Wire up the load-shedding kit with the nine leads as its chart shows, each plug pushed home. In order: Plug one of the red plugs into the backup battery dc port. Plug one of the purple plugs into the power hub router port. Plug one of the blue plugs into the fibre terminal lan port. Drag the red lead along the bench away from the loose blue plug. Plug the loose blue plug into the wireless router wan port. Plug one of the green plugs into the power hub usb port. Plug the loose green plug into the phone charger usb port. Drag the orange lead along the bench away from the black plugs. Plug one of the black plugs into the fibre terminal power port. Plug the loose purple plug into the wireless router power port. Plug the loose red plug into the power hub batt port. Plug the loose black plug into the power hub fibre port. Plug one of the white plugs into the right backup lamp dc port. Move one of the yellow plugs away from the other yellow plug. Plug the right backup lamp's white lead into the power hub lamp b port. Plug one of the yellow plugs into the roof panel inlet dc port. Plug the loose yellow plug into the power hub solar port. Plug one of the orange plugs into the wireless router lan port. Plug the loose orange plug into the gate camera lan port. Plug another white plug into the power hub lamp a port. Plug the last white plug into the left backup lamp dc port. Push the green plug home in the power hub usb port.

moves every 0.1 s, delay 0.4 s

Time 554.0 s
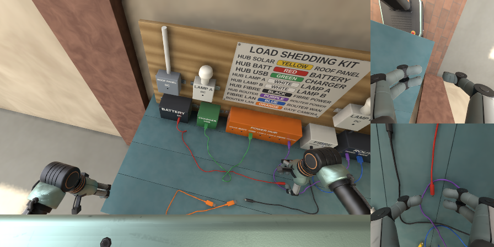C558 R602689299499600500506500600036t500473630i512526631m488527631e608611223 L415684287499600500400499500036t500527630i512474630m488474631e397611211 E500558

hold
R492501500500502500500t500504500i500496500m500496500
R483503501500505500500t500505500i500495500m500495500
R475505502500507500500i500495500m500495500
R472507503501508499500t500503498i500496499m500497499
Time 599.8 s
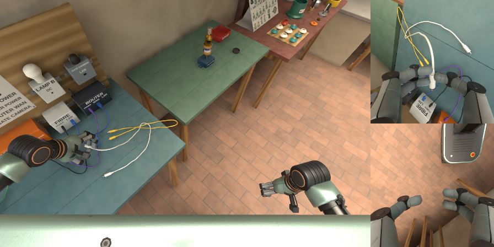C558 R587684287500600500400500501036t500473630i512526631m488526631e603611210 L411661327525587543458550424003t500511628i512493630m488490630e373589229 E500558

hold
L501499498500501500500
hold
hold
B503502500
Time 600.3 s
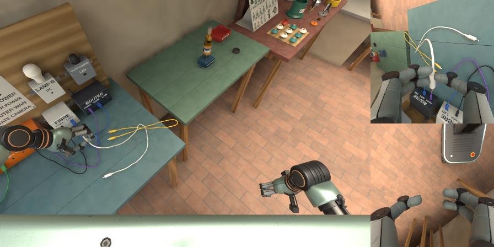C558 R587684287500600500400500501036t500473630i512526631m488526631e603611210 L410657330540583538442555440003t500511628i512493630m488490630e370585233 E500558

B510509500
B521519500
B532528500
B540535500
B544539501
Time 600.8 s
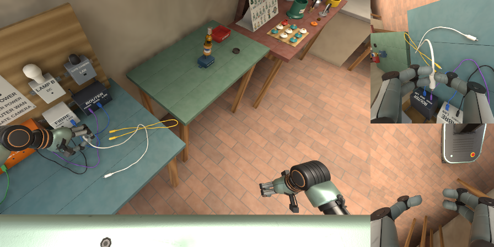C558 R587684288500600501400500501036t500473630i512526631m488526631e602611212 L410656330540583538441555441003t500511628i512493630m488490630e369586235 E500558

B543538501
B540534500
B531527500
B521518500
B508507500
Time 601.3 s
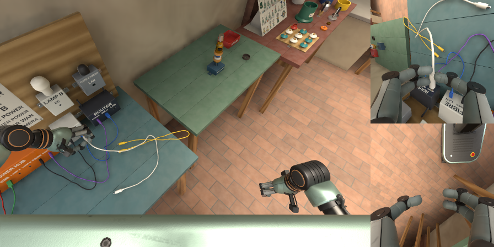C558 R587684287500600500400500501036t500473630i512526631m488526631e604611209 L411657330540583538441555440003t500511628i512493630m488490630e371586232 E500558

hold
hold
B501500500
hold
hold
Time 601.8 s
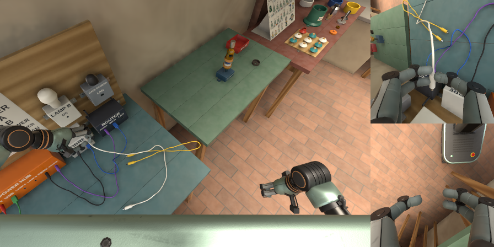C558 R588684286500600500400500501036t500473630i512526631m488526631e605610209 L411657329540583538441555441003t500511628i512493630m488490630e371585232 E500558

hold
L493498506
L486497512
L481497518
L477498522
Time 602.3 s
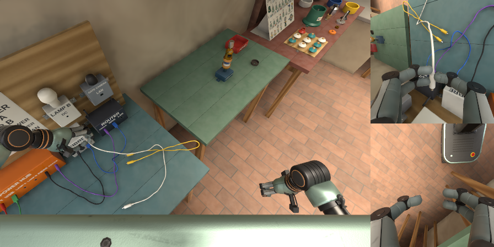C558 R587684287500600500400500501036t500473630i512526631m488526631e604611210 L411657330540584538441555440003t500511628i512493630m488490630e371586232 E500558

L475498524
L475498523
L479498520
L484498515
L491498508
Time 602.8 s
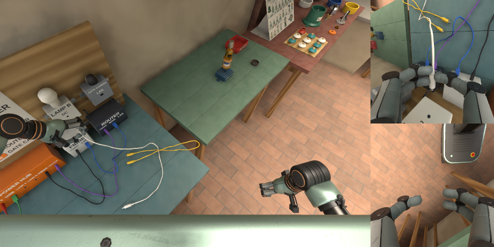C558 R587684287500600500400500501036t500473630i512526631m488526631e603611210 L400656340540583538441555441003t500511628i512493630m488490630e375593240 E500558

hold
L500499499
hold
L500499499499499500500
hold
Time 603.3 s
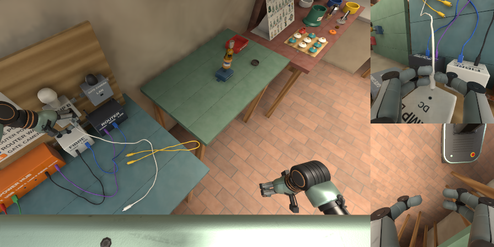C558 R587684287500600500400500501036t500473630i512526631m488526631e603611210 L393656347540583538441555441003t500511628i512493630m488490630e378598246 E500558

L501499499500500500500
hold
hold
hold
hold
L501498498
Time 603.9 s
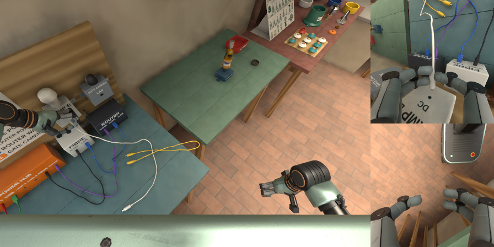C558 R587684287500600500400500501036t500473630i512526631m488526631e603611210 L393656347540584537442555440003t500511628i512493630m488490630e378598246 E500558

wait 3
L495497504501502501500
L490496510501504501500
L492497509501503501500
L497499505
L498500502
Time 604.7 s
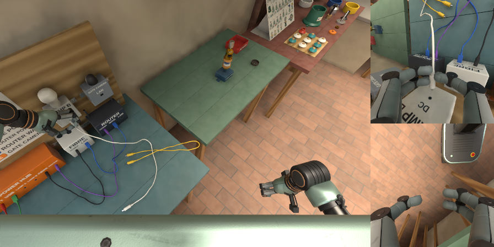C558 R587684287500600500400500501036t500473630i512526631m488526631e603611210 L393656347540584537441555440003t500511628i512493630m488490630e378598247 E500558

L498500502
L497500502
L496499503
L493499506
L490499509
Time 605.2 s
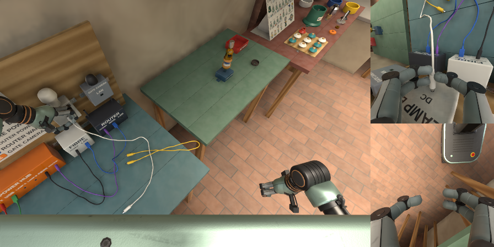C558 R587684287500600500400500501036t500473630i512526631m488526631e603611210 L390655350540584537439555443003t500511628i512492630m488490630e380599251 E500558

L488498511
L487498512
hold
hold
L490499510t500481486i500516490m500517490
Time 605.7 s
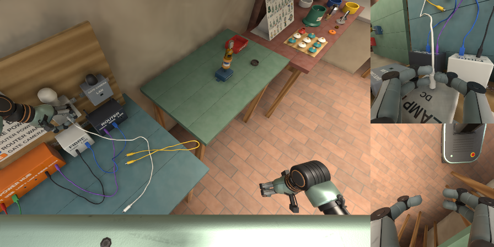C558 R587684287500600500400500501036t500473630i512526631m488526631e602611211 L387655353541584537439555443003t500511628i512492630m488490630e381600255 E500558

hold
L491499509
L495500505
L500501502
L500502501
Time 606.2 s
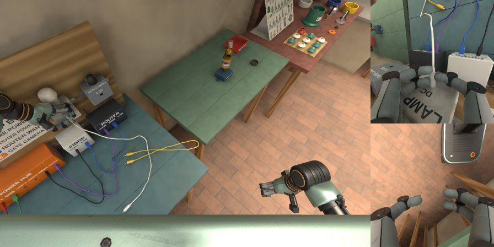C558 R586684288500600501400500501036t500473630i512526631m488526631e602611212 L386655354541584536439555443003t500512629i512493630m488491630e380600257 E500558

hold
L499500501
hold
hold
hold
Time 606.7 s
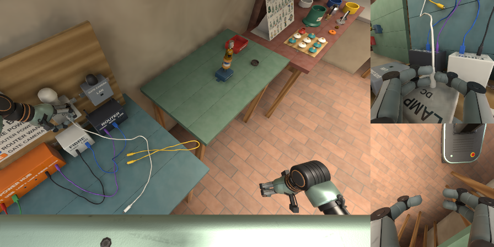C558 R587684287500600500400500501036t500473630i512526631m488526631e603611211 L388655352540584537439555443003t500512629i512493630m488491631e381600253 E500558

L498501502t500483488i500513491m500515491
Lt500495495i500501497m500502496
Lt500510500i500486500m500488500
L499499500501500501500t500515502i500482501m500485500
L499491494502500504500t500517503i500482501m500483501
L502485486503500510500t500509502i500490501m500491501
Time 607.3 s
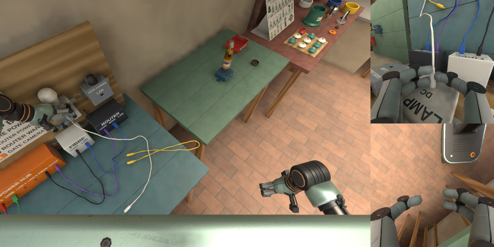C558 R587684287500600500400500501036t500473630i512526631m488526631e603611211 L388655353540584537439555443003t500512629i512493630m488491631e381600254 E500558

L514485478498499518500t500503500i500497500
L525489474491498525500t500499500
L529493477488494526500t500499499
L529496481488491524500
L529501482488487520500
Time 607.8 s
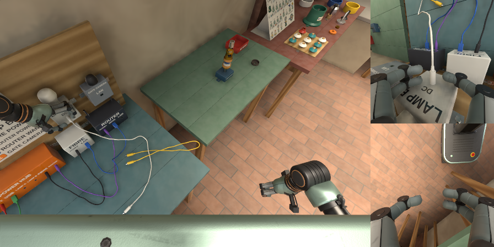C558 R587684287500600500400500501036t500473630i512526631m488526631e604611210 L388652349531587539433549444038t500528631i512474631m488474631e376594245 E500558

L535511480487478513500
L541520480488470505500m500501500
L542526484491466498500
L540529490495465494500
L536530498497465492500
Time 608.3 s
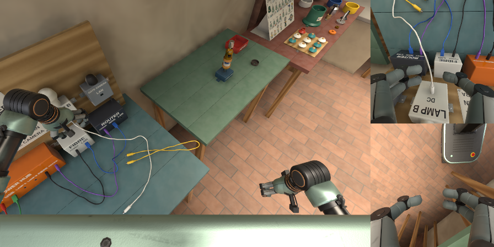C558 R587684287500600500400500501036t500473630i512526631m488526631e603611210 L401651337488597521432508427037t500527629i512474631m488473631e399616250 E500558

L535531505498465491500
L533530512499465491500
L530527515501468493500
L523521513501475494500
L515514508501483496500
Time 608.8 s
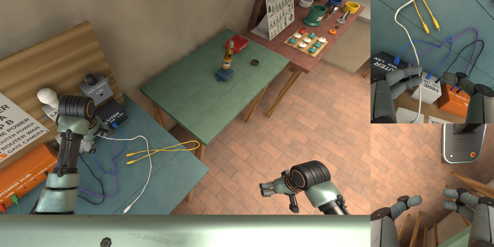C558 R587684287500600500400500501036t500473630i512526631m488526631e603611210 L421665332489599501487500401036t500527629i512474631m488474631e426626255 E500558

L507506503501491498500
hold
hold
L499499499
hold
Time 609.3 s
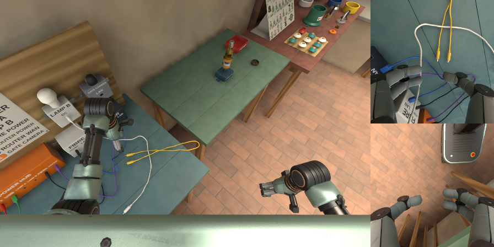C558 R587684287500600500400500501036t500473630i512526631m488526631e603611210 L434677338500600499533499405036t500527629i512474631m488474631e434627260 E500558

hold
L499499500
hold
hold
L499500499
B497498500
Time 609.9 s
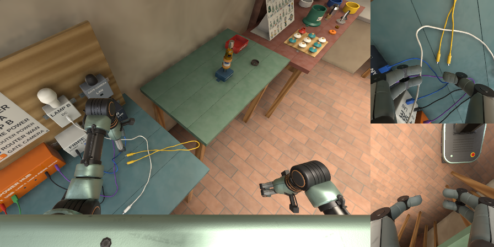C558 R587684287500600500400500501036t500473630i512526631m488526631e603611210 L434677338500600499533499406036t500527629i512474631m488474631e434627260 E500558

B488490500
L500498498 B477480500
B467470500
B460464500
B454459500
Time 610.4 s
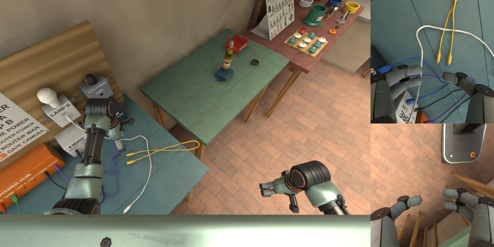C558 R588684286500600500400500501036t500473630i512526631m488526631e604611208 L435678338500600499533499406036t500527629i512474631m488474631e435626258 E500558

B454460501
B457462501
B463468500
B473476500
B483484500
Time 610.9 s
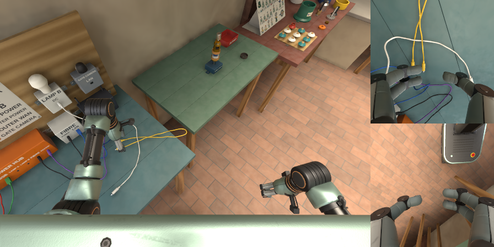C558 R587684287500600501400500501036t500473630i512526631m488526631e602611211 L434677339500600499533499406036t500527629i512474631m488474631e433627260 E500558

hold
hold
hold
hold
hold
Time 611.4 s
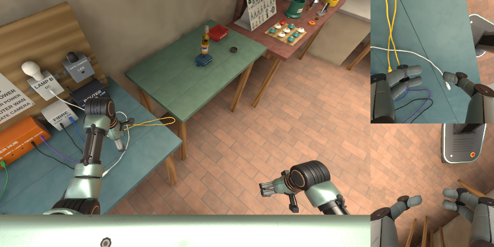C558 R586684288500600501400500501036t500473630i512526631m488526631e601611212 L433677340500600500533500406036t500527629i512474631m488474631e432627262 E500558

L502497496501500500500
hold
hold
hold
L490507508
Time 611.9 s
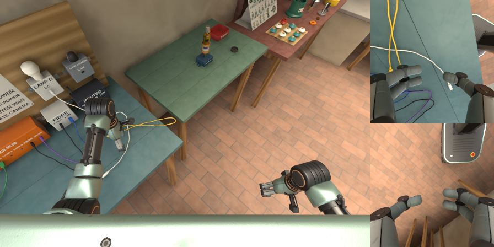C558 R587684287500600500400500501036t500473630i512526631m488526631e603611210 L434677338500600499533499406036t500527629i512474631m488474631e434627260 E500558

L481514517
L471520525
L467523529
L469521526
L478514520
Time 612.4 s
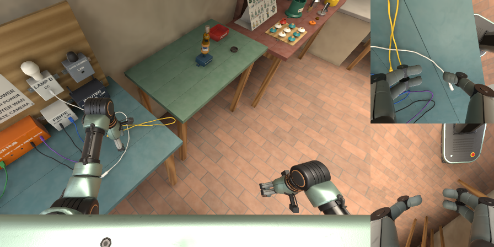C558 R587684287500600500400500501036t500473630i512526631m488526631e603611210 L430680342500600499533499406036t500527629i512474631m488474631e431625263 E500558

L489507510
hold
hold
hold
hold
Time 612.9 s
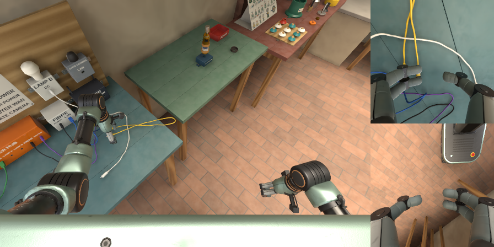C558 R587684287500600500400500501036t500473630i512526631m488526631e603611210 L418689354501600499533499406036t500527629i512474631m488474631e426619276 E500558

hold
L500500500
hold
hold
L500499499
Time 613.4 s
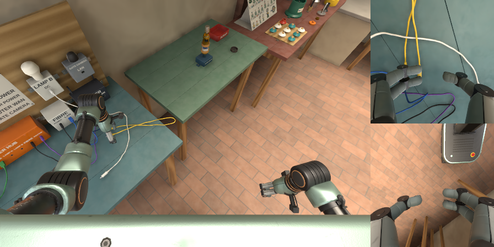C558 R587684287500600500400500501036t500473630i512526631m488526631e603611210 L418689354500600500533499406036t500527629i512474631m488474631e425619276 E500558

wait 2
B503503500
B510511499
B517519498
L497502502 B518520499
B511513500
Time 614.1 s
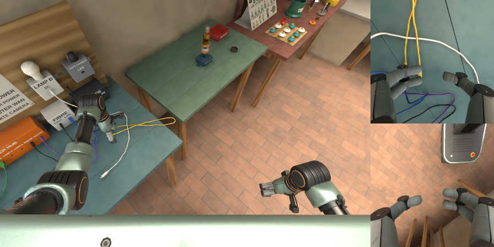C558 R587684287500600500400500501036t500473630i512526631m488526631e603611210 L418690354500600500533499406036t500527629i512474631m488474631e425619276 E500558

hold
hold
hold
hold
hold
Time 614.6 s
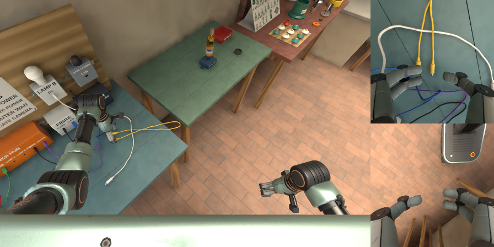C559 R588684286501600500400501501036t500473630i512526631m488526631e606611207 L419691353501600499533499406036t500527629i512474631m488474631e428619273 E500558

hold
hold
hold
hold
hold
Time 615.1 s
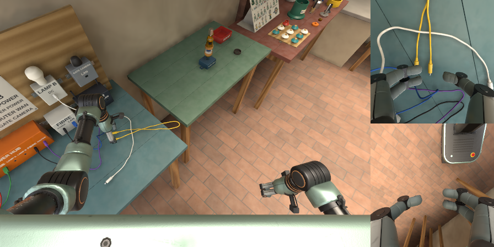C558 R587684287500600500400500501036t500473630i512526631m488526631e602611211 L418689355500600500533500406036t500527629i512474631m488474631e425619277 E500558

L500508498t500495500i500505500m500505500
L497518498
L497523498i500505500m500505500
R499499500 L497521498501501500500t500497500i500504500m500503500
L499518497501500500500
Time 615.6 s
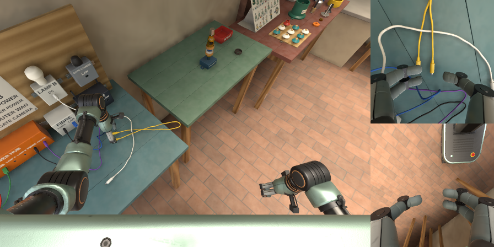C558 R587684287500600500400500501036t500473630i512526631m488526631e603611210 L418690354500600500533500406036t500527629i512474631m488475631e425619276 E500558

L501513496501499501500t500502500i500501500
L503508493501497501500t500498498i500503498m500504498
L504503490500495500500t500498500i500501500m500501500
L504500488500493500500t500497499i500502499m500503499
L504500488500494500500t500499501i500499501m500499501
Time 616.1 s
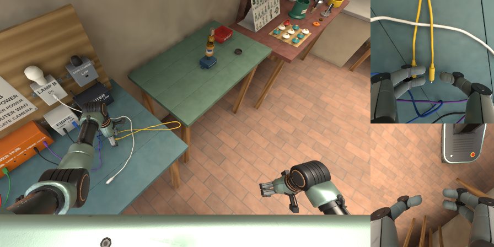C558 R587684287500600500400500501036t500473630i512526631m488526631e603611210 L417701353500600500533500406024t500521630i512481631m488480631e427618277 E500558

L502503493
L500506498500500500500
L499505501500501500500m500499500
hold
hold
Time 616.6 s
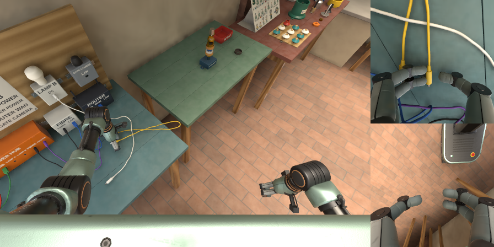C558 R587684287500600500400500501036t500473630i512526631m488526631e603611210 L419703348500600500541500409021t500520629i512482630m488482630e427621272 E500558

hold
L499499499t500501500i500499500m500499500
L500497500
L501497501500496500500
L503498501500493500500
L502501500500494500500
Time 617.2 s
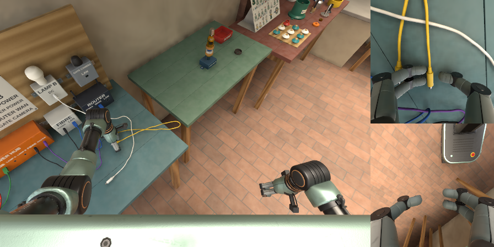C558 R587684287500600500400500501036t500473630i512526631m488526631e603611210 L419704349500600500541500409021t500520629i512482630m488481630e427621274 E500558

L501502499
hold
L500501499
Lt500499500
Li500500501
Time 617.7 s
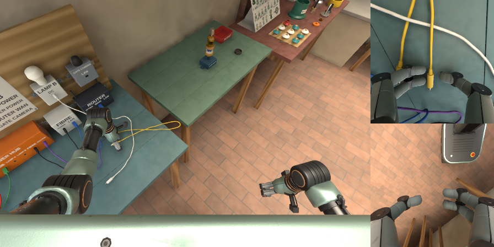C558 R587684287500600500400500501036t500473630i512526631m488526631e603611210 L420704349500600500547500412023t500521629i512481630m488481630e428620274 E500558

Lt500496501i500504501m500504501
Lt500495501
Li500505500m500505500
Lt500497500i500505500m500505500
Lt500497500i500505500m500505500
Li500505500m500505500
Lt500497500i500505500m500505500
Lt500502500i500505500m500499500
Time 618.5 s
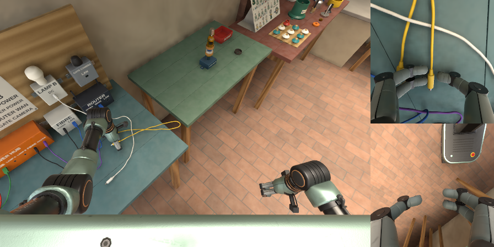C558 R587684287500600500400500501036t500473630i512526631m488526631e603611210 L420704350500600500547500412013t500515629i512485630m488485631e428620274 E500558

Lt500496498i500503498m500503498
Lt500488493i500509495m500510495
Lt500481488i500513491m500515491
Lt500481486i500515490m500516490
L499499498t500482487m500516490
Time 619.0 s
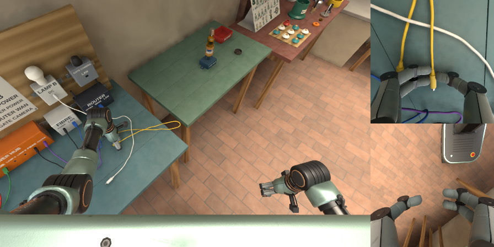C558 R587684287500600500400500501036t500473630i512526631m488526631e603611210 L420704350500600500547500412007t500515629i512491631m488489631e428620274 E500558

L499492498i500515491
L500484498
L502478496501498500500
L505476491500495500500
L510475481500489500500
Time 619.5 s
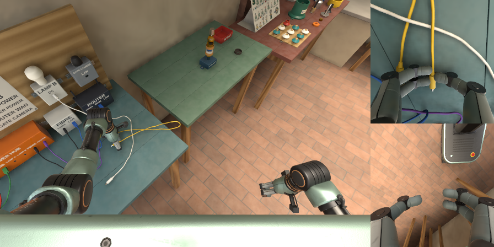C558 R587684287500600500400500501036t500473630i512526631m488526631e603611210 L420704349500600500547500412003t500511628i512492630m488490630e428621274 E500558

L516475474500484500500
L522481468500480500500
L526487468500478499500
L530495468500477499500
L530502470499478500500
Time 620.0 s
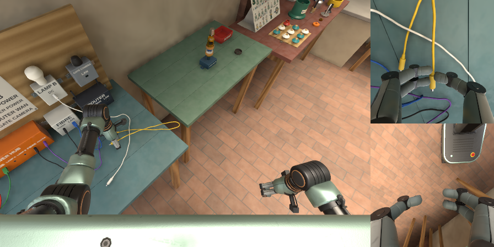C558 R587684287500600500400500501036t500473630i512526631m488526631e603611210 L423692344499600500557501418003t500511628i512492630m488490630e428625263 E500558

L531511472499480500500
L529517476500482500500
L523520482500487500500
L516518488500492500500
L507511494
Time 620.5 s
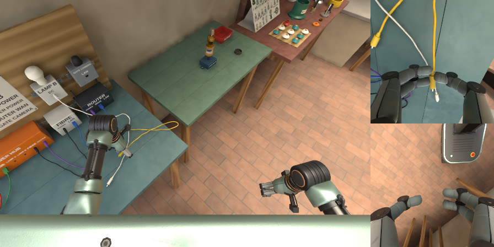C558 R587684287500600500400500501036t500473630i512526631m488526631e603611210 L437689328500600500584500446003t500511628i512492630m488490630e438629247 E500558

L502504497
hold
hold
hold
hold
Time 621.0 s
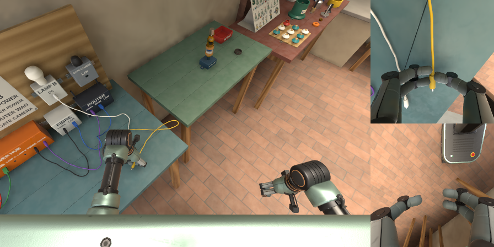C558 R587684287500600500400500501036t500473630i512526631m488526631e603611210 L446697321499600500592501461003t500511628i512492630m488490630e445629242 E500558

hold
L498499499
L498499499500499500500
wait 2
L500505499
L500511499
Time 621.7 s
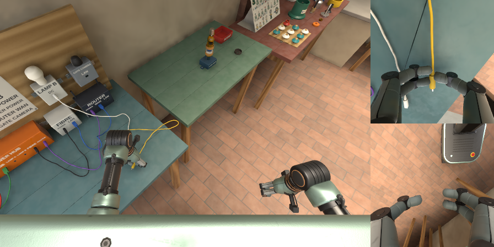C558 R587684287500600500400500501036t500473630i512526631m488526631e603611210 L446697321500600500592500461003t500511628i512492630m488490630e445629242 E500558

L499514499
L499512499
L499507499
hold
hold
